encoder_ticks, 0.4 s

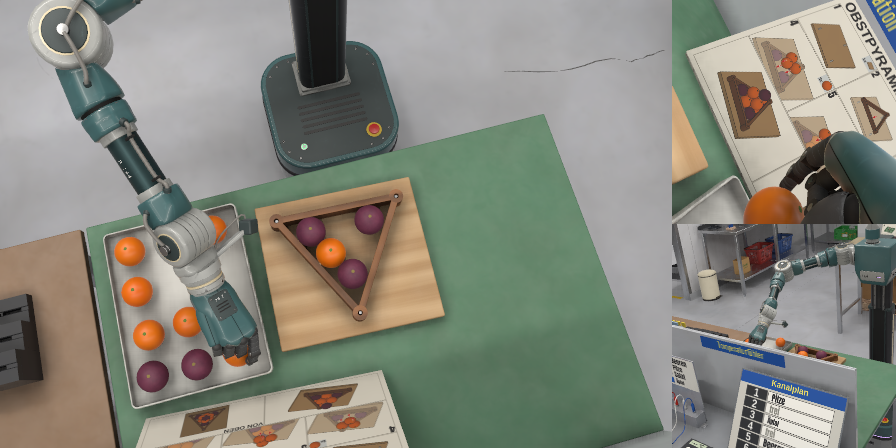R joints 76 54 -99 71 46 -13 24, 723 -336 80, 42 -18 -89, 85 43 31, 29, tips 15 16 124, 15 77 125, 7 44 63, -10 42 56, -22 41 51. Torso joints 765. Base. Camera 813 -194 1100, -24 6 -97, 25 97 0
2912,2665,919,2861,2575,1898,2319,29,15,16,124,15,77,125,7,44,63,-10,42,56,-22,41,51,765,0,0,2048

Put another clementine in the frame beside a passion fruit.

2933,2710,969,3057,2511,1767,2367,14,16,28,122,16,65,124,7,45,63,-10,43,56,-21,41,51,765,0,0,2048
